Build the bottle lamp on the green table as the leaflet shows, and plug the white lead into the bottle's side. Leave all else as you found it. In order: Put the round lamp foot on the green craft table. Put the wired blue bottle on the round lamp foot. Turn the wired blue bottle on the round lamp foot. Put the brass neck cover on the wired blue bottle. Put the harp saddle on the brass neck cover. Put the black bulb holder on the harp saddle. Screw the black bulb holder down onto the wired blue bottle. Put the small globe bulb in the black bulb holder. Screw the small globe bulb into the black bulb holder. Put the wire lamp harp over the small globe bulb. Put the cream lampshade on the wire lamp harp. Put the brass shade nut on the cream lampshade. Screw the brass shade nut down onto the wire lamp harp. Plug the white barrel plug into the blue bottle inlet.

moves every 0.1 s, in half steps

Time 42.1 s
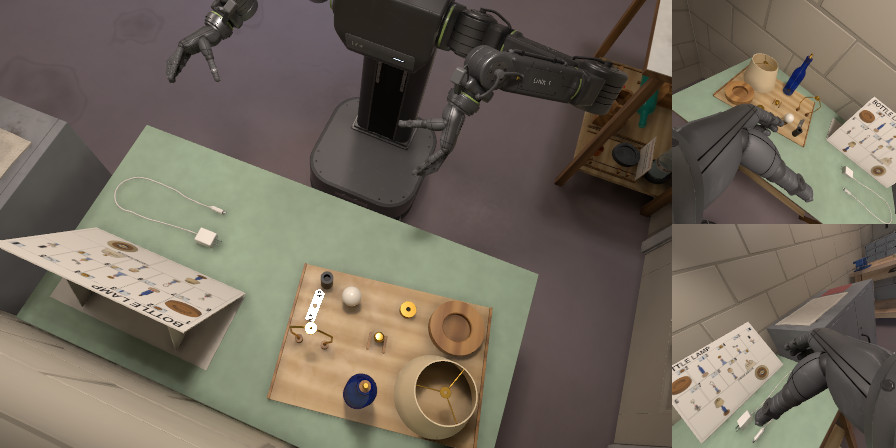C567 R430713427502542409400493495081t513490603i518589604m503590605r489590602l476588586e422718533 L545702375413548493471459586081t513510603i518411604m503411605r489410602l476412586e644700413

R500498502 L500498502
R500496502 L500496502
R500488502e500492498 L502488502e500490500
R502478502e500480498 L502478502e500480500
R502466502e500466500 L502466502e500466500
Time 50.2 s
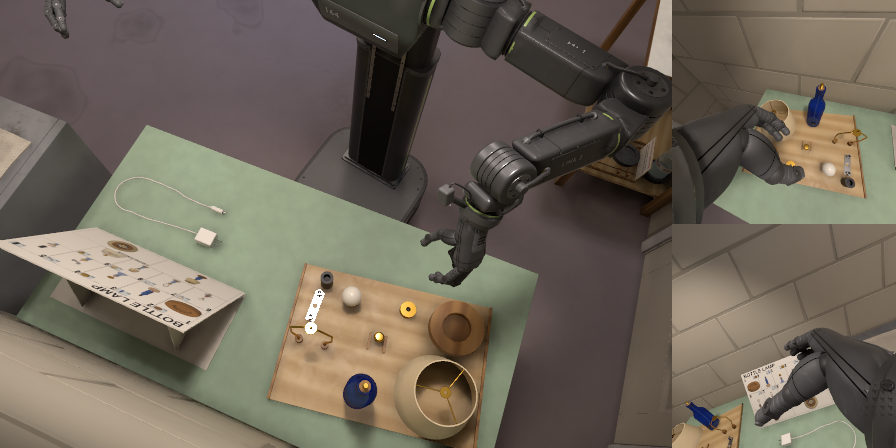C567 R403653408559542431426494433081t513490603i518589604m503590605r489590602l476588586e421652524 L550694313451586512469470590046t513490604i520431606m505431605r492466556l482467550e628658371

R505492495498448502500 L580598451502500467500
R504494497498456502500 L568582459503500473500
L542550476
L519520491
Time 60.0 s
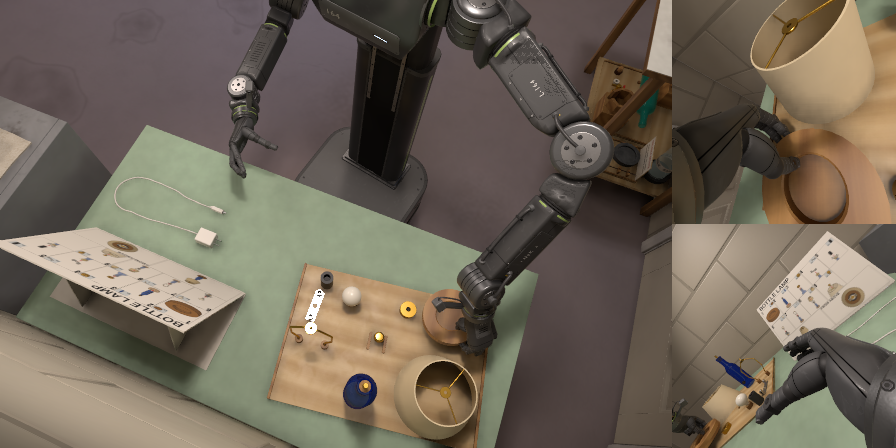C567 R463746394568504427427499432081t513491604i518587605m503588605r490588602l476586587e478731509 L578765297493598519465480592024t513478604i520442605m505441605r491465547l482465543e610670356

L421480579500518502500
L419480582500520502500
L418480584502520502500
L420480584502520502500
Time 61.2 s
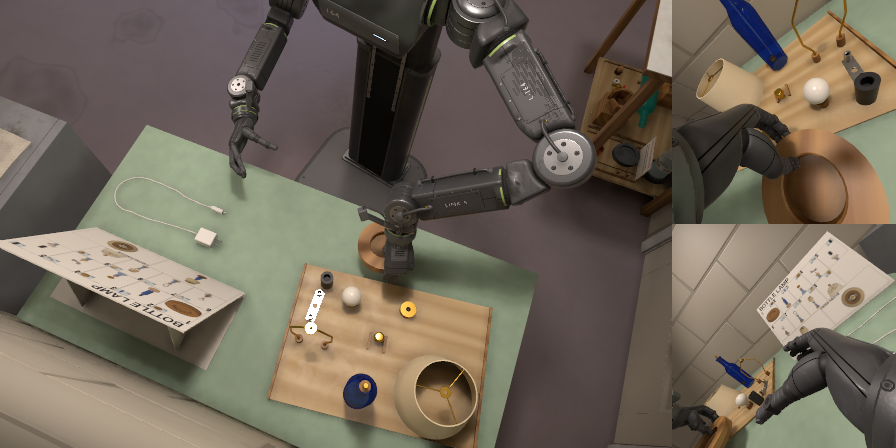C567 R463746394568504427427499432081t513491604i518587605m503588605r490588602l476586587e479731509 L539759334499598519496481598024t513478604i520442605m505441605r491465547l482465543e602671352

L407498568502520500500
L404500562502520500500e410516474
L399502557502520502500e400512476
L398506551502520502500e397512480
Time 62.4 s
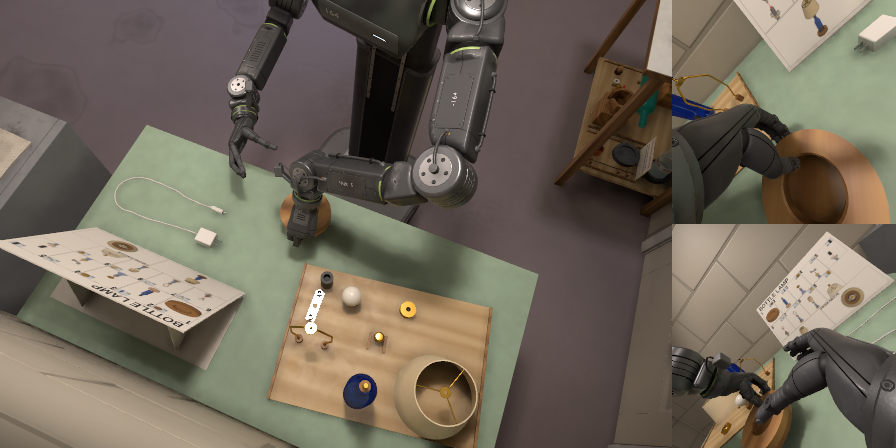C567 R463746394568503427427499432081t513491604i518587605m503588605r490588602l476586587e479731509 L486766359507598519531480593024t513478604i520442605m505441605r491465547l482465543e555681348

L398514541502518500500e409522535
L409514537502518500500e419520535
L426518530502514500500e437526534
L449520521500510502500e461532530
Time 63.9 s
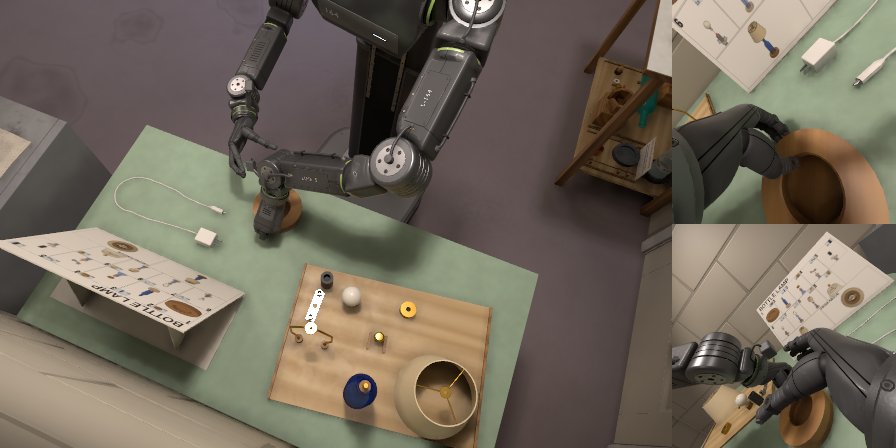C567 R463746395568503427427499432081t513491604i518587605m503588605r490588602l476586587e479731509 L468775365508598519541480589023t512477604i521442606m505440605r491464547l482465543e538690358

Lt500501500i500499500m500499500
Lt500501500i500498500m500498500
L502500500t500501500i500498500m500498500
Lt500502500i500497500m500497500
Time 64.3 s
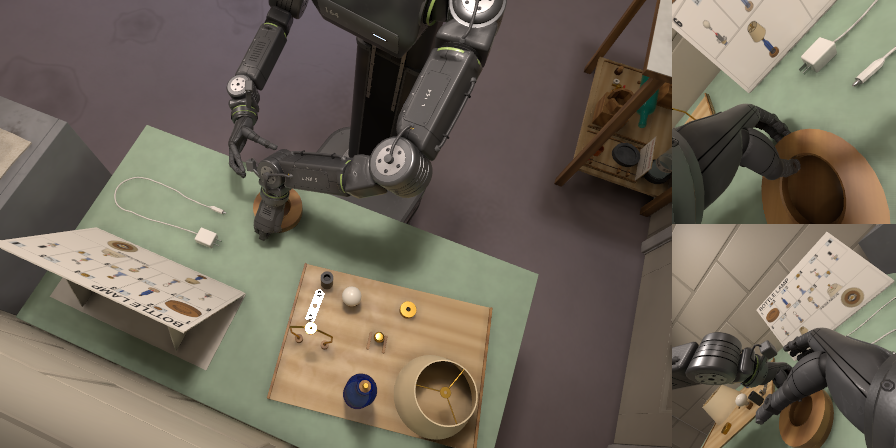C567 R463746395568503427427499432081t513491604i518587605m503588605r490588602l476586587e479731509 L468775366508598519541480589029t512480605i520440606m505438606r491465547l482465543e538690358

Lt500509500i500492500m500492500r500500502l500501501
Lt501511500i500492500m500492500r500501503l500502505
Lt501508500m500495500r500502504
Lm500499500r500501505l500500502
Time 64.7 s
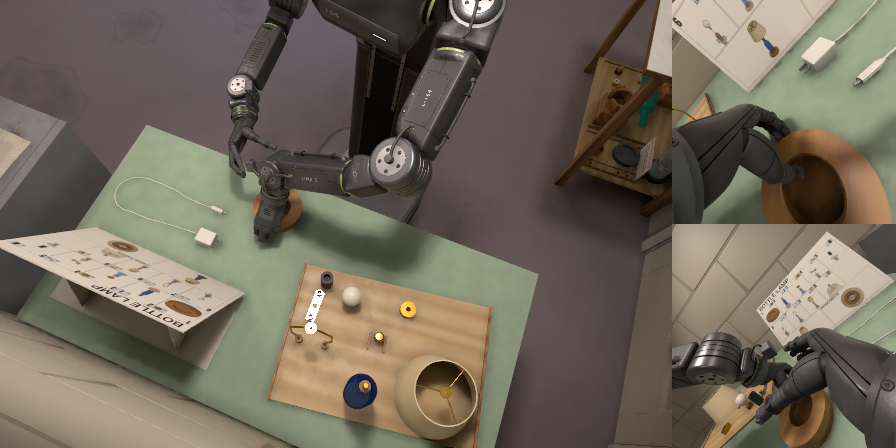C567 R463746395568503427427499432081t513491604i518587605m503588605r490588602l476586587e479731509 L468775365508598519541479589046t513490605i520431606m505430606r492466551l482467547e538690358

Ll501500501
Lr500499503l501500501
L502486500r500500502l501501502
L502462498r500500502
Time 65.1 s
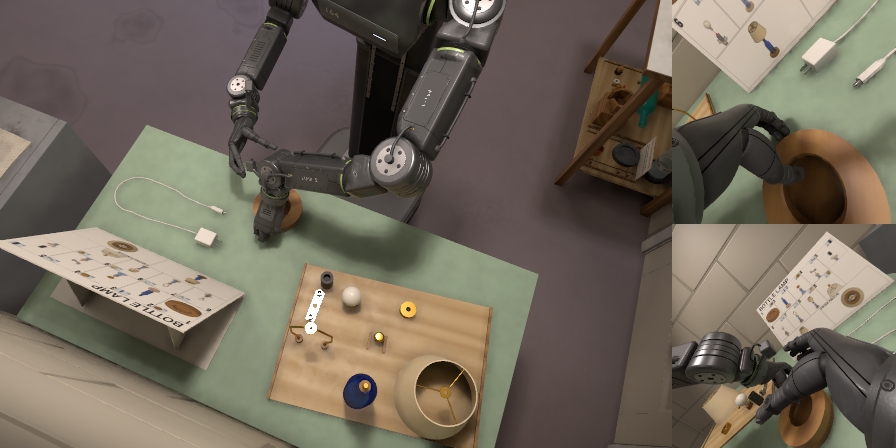C567 R463746395568503427427499432081t513491604i518587605m503588605r490588602l476586587e479731509 L468774365508598519541480589047t513491605i520431606m505431606r492466555l482467549e538690358

L508442488500498502500l500500502
L521430472501494504500
L544430449499488508500e558454459
L564434429500482512500e583452454
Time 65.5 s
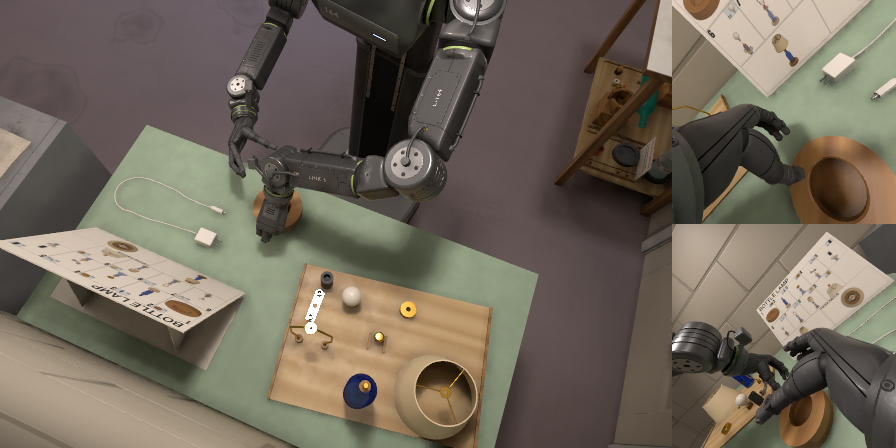C567 R462746395568503427427499432081t513491604i518587605m503588605r490588602l476586587e479731509 L472764360505598519538481590047t513491605i520431606m505431606r492466556l482467550e543684353

L578438415501476514500e600452455
L585440407501474516500
L584442405499474516500
L584442405499474516500
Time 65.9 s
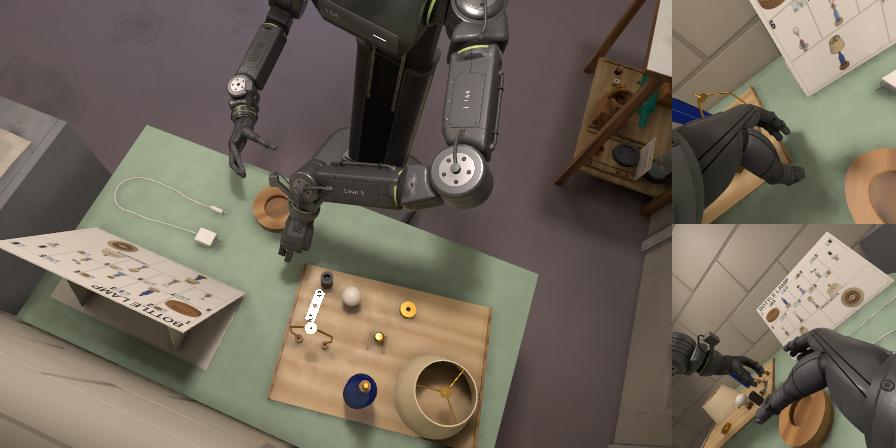C567 R463746394568503427427499432081t513491604i518587605m503588605r490588602l476586587e478731509 L483755346494598519528484595047t513491605i520431606m505431606r492466556l482467550e561677346

L587442407497474515500e610466490
L587442407497474515500e607464497
L585442407497474515500e598464502
L585442407497474515500e595470509
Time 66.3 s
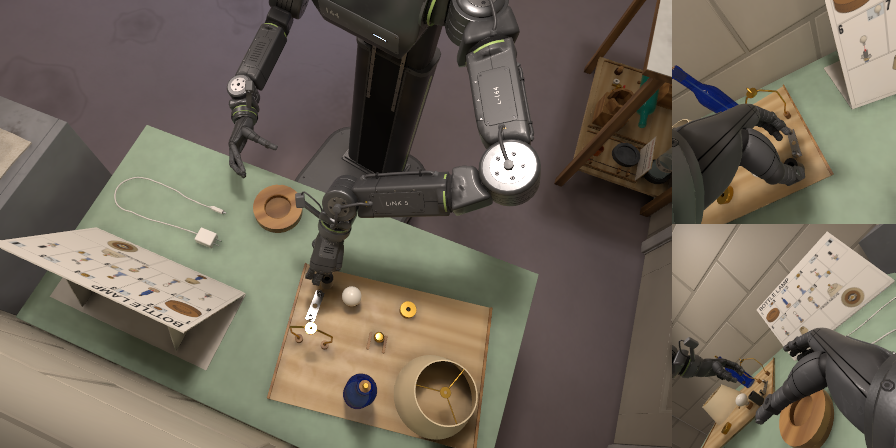C567 R463746394568503427427499432081t513491604i518587605m503588605r490588602l476586587e479731509 L499744328481597515513487598047t513491605i520431606m505431606r492466556l482467550e579671345

L584442405495474515500e592468514
L585442407493474516500
L585442407493472516500
L585442407493472516500
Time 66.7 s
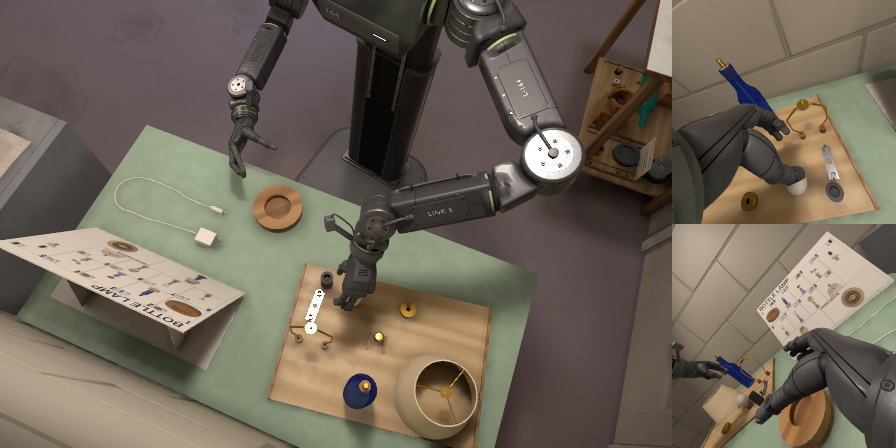C567 R463746394568503427427499432081t513491604i518587605m503588605r490588602l476586587e479731509 L513735312471595508499491600047t513491605i520431606m505431606r492466556l482467550e594667348

L585442407493474516500
L585442407492474514500
L583442410492474514500e549482522
L583442410490474514500e540482519
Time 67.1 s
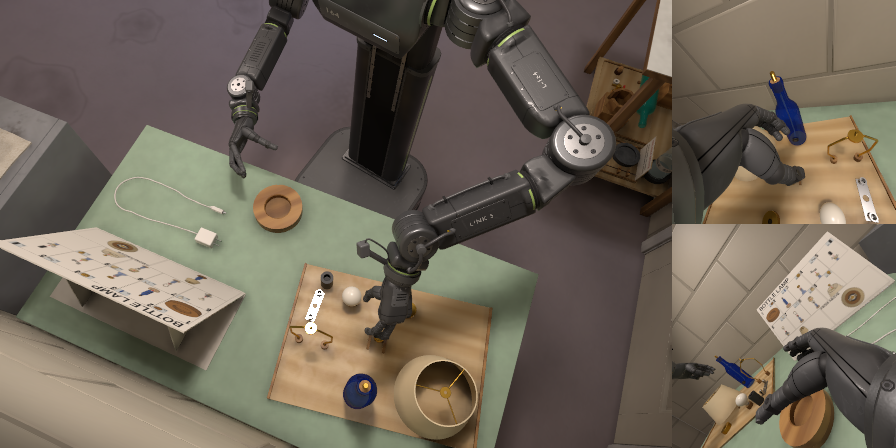C567 R463746394568504427427499432081t513491604i518587605m503588605r490588602l476586587e479731509 L526725296462592500485494599047t513491605i520431606m505431606r492466556l482467550e604664352

L575444411490472514500
L564452415488472514500
L535462414488472512500
L500474411490476510500
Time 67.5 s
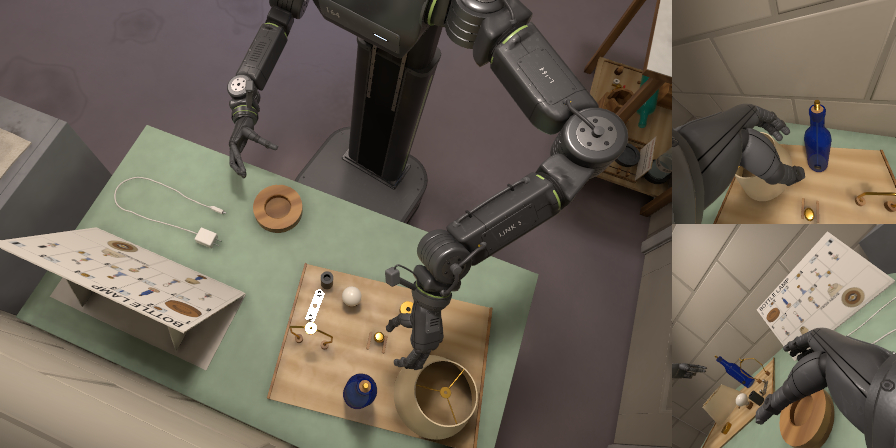C567 R463745394568504427427499432081t513491604i518587605m503588605r490588602l476586587e479731509 L536718281456589488470498595047t513491605i520431606m505431606r492466556l482467550e608663354

L475484417491482508500
L467492433493486507500
L472496458495490505500
L482498481
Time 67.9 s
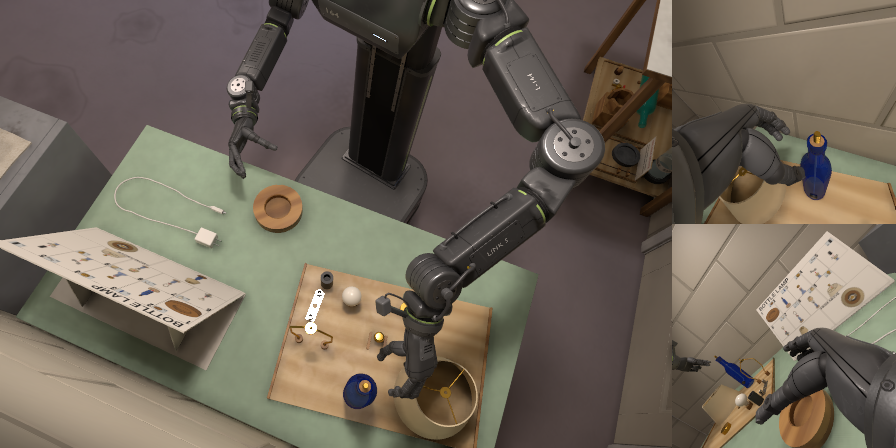C567 R463746394568504427427499432081t513491604i518587605m503588605r490588602l476586587e479731509 L531717270454587482462499593047t513491605i520431606m505431606r492466556l482467550e599664350

hold
hold
hold
L498498502
L496500501
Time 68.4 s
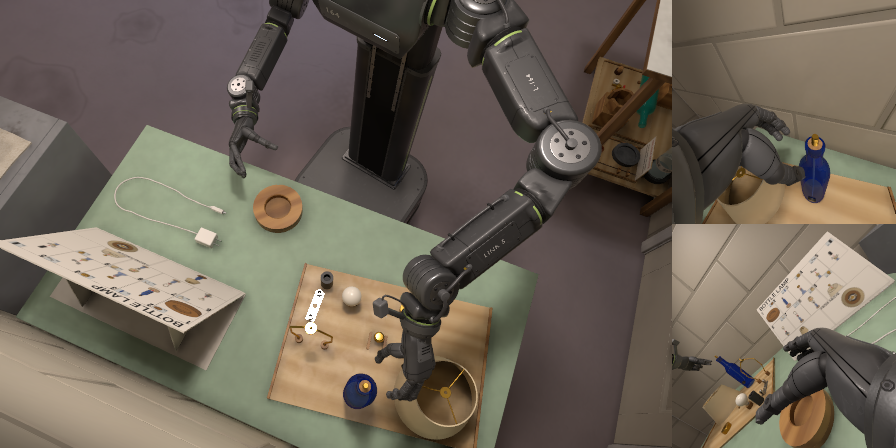C567 R463746394568504427427499432081t513491604i518587605m503588605r490588602l476586587e479731509 L531717269454586481462500592047t513491605i520431606m505431606r492466556l482467550e598664349

L485510497e480498493
L470522491
L459532487
L459536485
